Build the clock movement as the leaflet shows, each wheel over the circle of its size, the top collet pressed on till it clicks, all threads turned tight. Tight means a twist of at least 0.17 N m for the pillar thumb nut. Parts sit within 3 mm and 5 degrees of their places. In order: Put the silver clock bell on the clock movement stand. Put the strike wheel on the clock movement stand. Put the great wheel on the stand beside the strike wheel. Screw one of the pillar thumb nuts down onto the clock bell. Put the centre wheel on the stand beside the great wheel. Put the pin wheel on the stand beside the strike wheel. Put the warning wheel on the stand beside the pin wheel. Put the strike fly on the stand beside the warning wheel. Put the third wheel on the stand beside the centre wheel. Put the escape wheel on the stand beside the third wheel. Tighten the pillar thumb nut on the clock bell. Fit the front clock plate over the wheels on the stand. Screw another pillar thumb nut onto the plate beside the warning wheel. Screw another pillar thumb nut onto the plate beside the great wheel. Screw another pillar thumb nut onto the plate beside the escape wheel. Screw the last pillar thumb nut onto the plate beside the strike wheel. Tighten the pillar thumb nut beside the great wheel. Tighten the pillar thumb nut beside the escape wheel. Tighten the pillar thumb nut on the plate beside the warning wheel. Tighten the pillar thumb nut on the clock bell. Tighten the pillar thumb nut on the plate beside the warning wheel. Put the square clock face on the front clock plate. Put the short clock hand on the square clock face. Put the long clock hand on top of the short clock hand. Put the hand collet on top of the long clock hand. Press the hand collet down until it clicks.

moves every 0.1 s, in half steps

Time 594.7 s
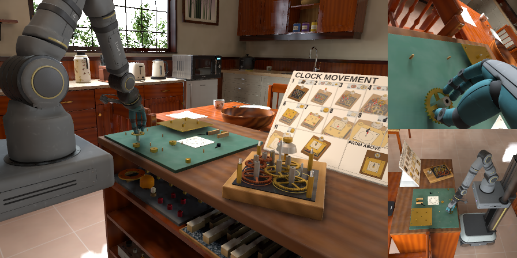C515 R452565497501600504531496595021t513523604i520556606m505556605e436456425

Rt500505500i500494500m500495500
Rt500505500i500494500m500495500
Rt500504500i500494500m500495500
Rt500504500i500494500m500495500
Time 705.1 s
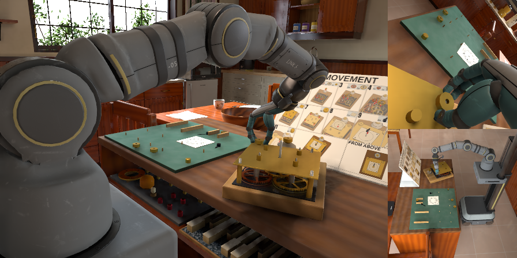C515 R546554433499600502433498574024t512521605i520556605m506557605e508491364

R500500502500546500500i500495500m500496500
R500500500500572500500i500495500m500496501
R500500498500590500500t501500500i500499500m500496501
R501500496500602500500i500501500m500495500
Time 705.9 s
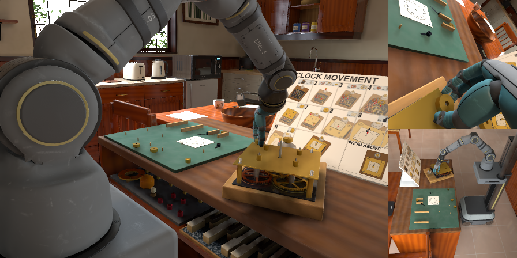C515 R546554433501600501517498599020t511519605i520553605m506550607e495468359

R499502496498608500500t503518496i499491498m499492495
R498504498500608500500t503517496i499492498m499490495e373498585
R500504498500610498500t504515496i499492497
R500502498500610498500m499489495
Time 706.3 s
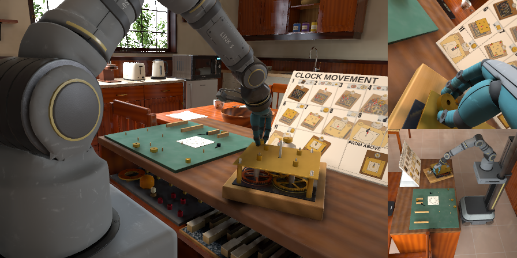C515 R546554433501600501569499573018t508523604i520551605m507554607e478466369

R502500500500500500500t506515496
hold
hold
hold
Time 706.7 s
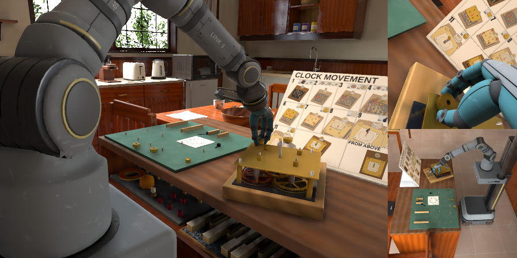C515 R546554432500600501572500569019t510522604i520551605m507555607e477466371

R500500500
Rt502514496m498489496
Rt501507498i499497499m499495498
Rt500499500i500501500m501500500
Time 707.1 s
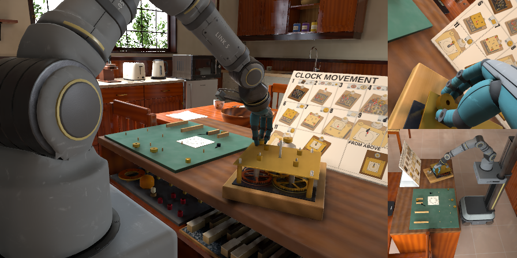C515 R546554432501600501569499572019t511522604i520551605m506555607e478466369

Rm501501500
Rt500498500i500502500m501502500
Rt500498500i500502500m500503500
Rt500496500i500503500m500504500
Rt501494500i500507500m499507499
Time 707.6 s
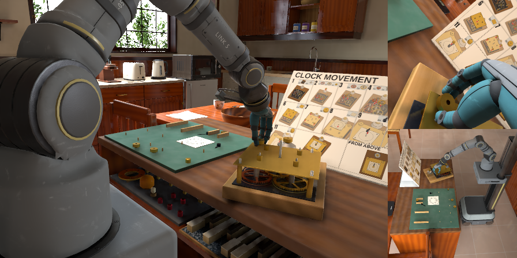C515 R546554432501600501569499572024t511520604i520555605m507557607e478466369

Rt502493500m499505499
Rt503494500m499503499
Rm499500499
Rt502498501
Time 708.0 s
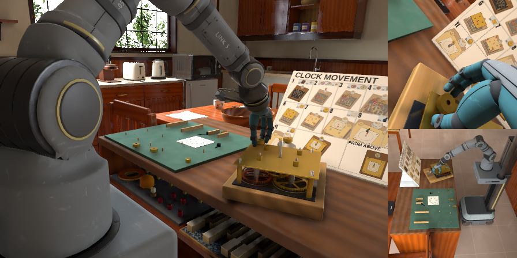C515 R546554432501600500569499573036t513513604i520561605m506562605e478466369

hold
Rt501500501
hold
Rt500501500
hold
R500502500500496500500t500501500
R500502500500484500500
R502502500500468500500t500502500
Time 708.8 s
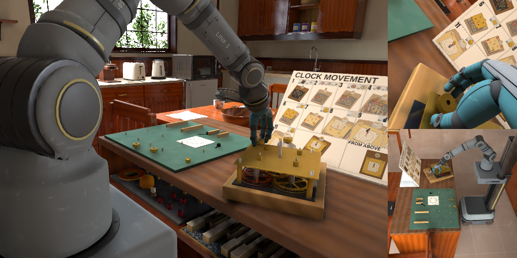C515 R546554432500600500568499573035t513514605i520561605m505561605e479466369

R502502500500452500500
R502502498500438500500
R502500498502430500500t498502500
R504500499502426500500
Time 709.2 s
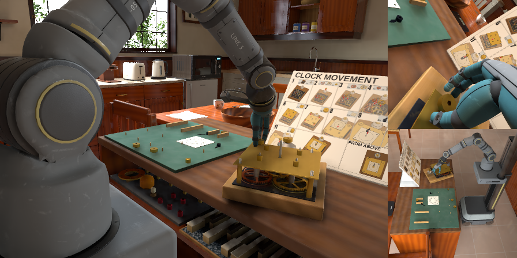C515 R545554433500600500543500590033t515516605i520561605m505561605e488466363

R504500501502426498500
R504500501500424498500t497500499
R502500500500426498500
R502500498502426500500
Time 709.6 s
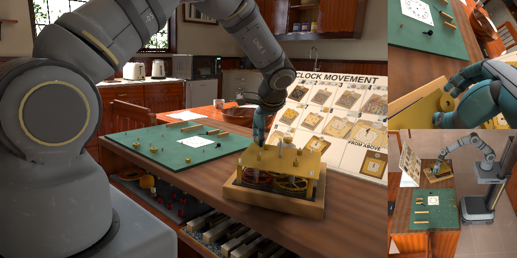C515 R546554433501600500504500600032t512516604i520561605m505561605e497470359

R500498498502426500500t499499500
R500498498502428500500t500500501
R500498500500434500500t501501501
R500500498500446500500
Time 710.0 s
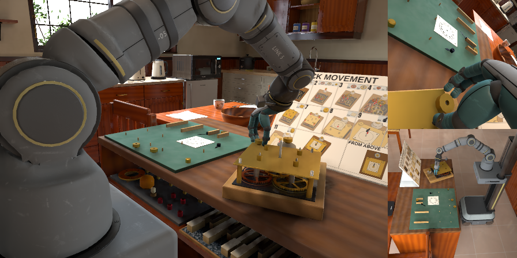C515 R546554433501600501465500594033t512516605i520561605m505561605e504478360

R500500498500466500500
R500500498500482500500
hold
hold
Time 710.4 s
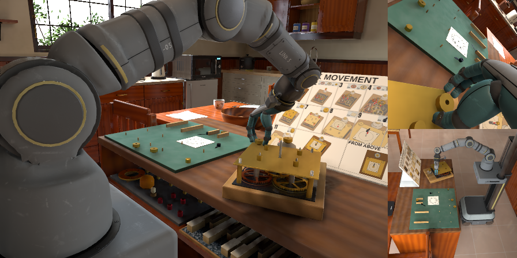C515 R546554433501600501451500587031t513517605i520561605m505561605e506482361

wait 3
Rt500501499
hold
R500500500
hold
Rt500499500
hold
hold
Rt500502500i500497500m500497500
R502500500500502500500t500504500i500495500m500496500
Ri500495500m500496500
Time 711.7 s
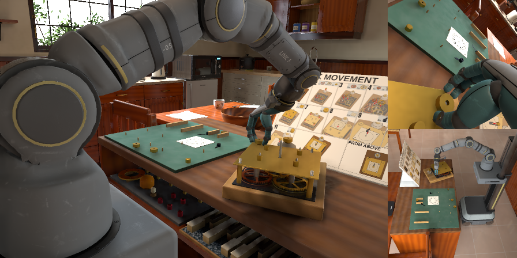C515 R545554433501600501451500587028t513519604i520560606m505559605e506482361

R502500500500506500500t500499501i499500500m500496501
R502500500500524500500m500496500
R502500500500546500500m500495500e475456492
R500500500500572500500t500499500m500494500
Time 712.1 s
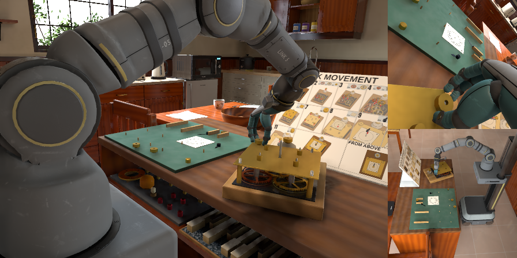C515 R546554433501600500457500590027t513518605i520560606m505555605e504480361

R500500500500592500500m500495500
R500500498500604500500m500495500
R500500498500606500500m500494500
R500500498500598500500
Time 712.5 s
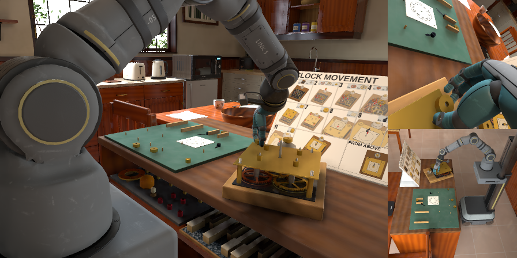C515 R546554433501600500511500599026t512517605i519560606m506550606e496469360

R500500498500584500500t501508499i500497499m500497498
R502500498502558498500t502514497i500493498m499494496
Rt502518496i500491498m499491495
hold
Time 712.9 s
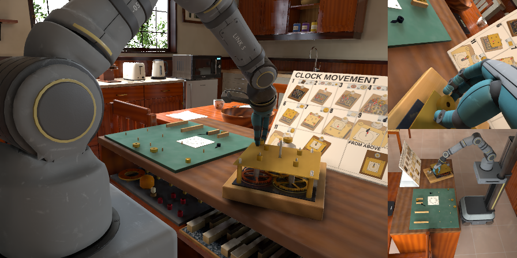C515 R546554433501600500546500589021t512520604i520555604m506551606e488465363

R502500500500504500500t501513497i500497500
R502500500t501514496m499489495
Rt501515496i499499500
hold
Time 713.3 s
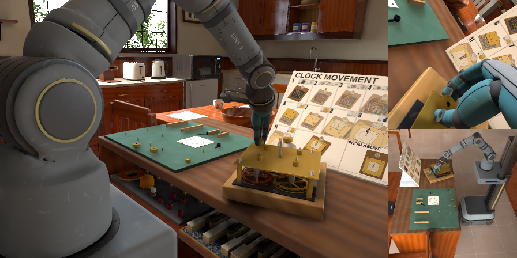C515 R546554433501600500548500588018t513521604i519551604m505551606e487465363

R502500500500504500500t501523492i499494498m499485493
R502500500500512500500t502530488i499491496m499482490
R502500500500522500500t502531487m499481490
R502500500500532500500t503532487i499491497m499479489
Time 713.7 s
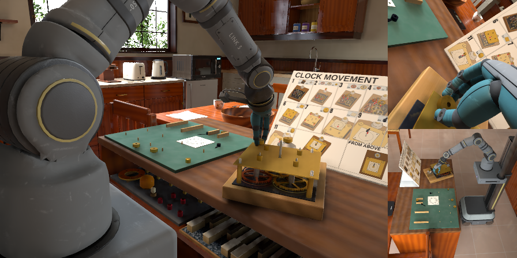C515 R546554433501600500552500585016t512521604i519549603m505551606e486465364

R502500498500538500500
R502500498500542500500
R504500499500538500500t504533486m498478488
R502502498498532502500
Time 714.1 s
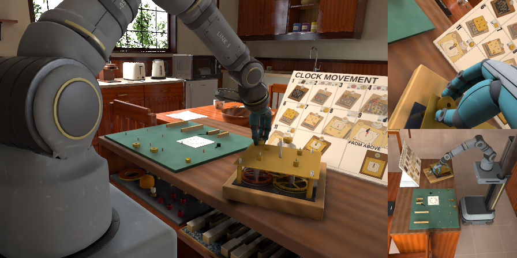C515 R546554433501600500569499573016t511521604i519548603m506552607e478466369

R502500498500490500500
hold
hold
hold
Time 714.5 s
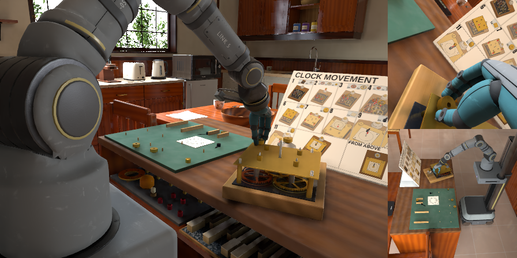C515 R546554433502600500566499575016t511521604i519548604m507552607e480465368

hold
R502500500500508502500
R502500500500518502500
R502500500500530500500
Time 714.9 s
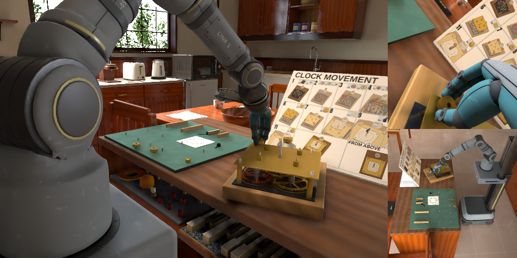C515 R546554433501600500567499574016t511521604i519548604m506552607e479466369

R502500498498536500500
R504500499498542500500t507533486i499493497m497476486
R504500499498542502500
R504500499500536500500
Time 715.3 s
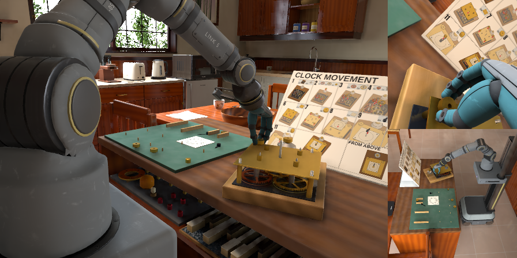C515 R545554434501600500581499558016t511521604i519547603m507553607e470469375

R505500497500528500500
R505500495500520500500
R505500491498516502500t498525489i499495498m497471483
R502498486498516502500t498517492i499492497m498479489
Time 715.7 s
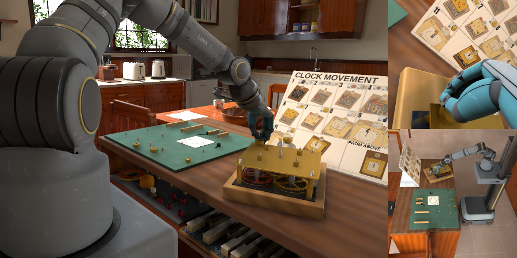C515 R546554435502600501588498547000t519541599i519548603m506547606e466472379

R498498488498516502500t497513493
R498498488498524502500
R499498490498532502500
R499498490498530500500
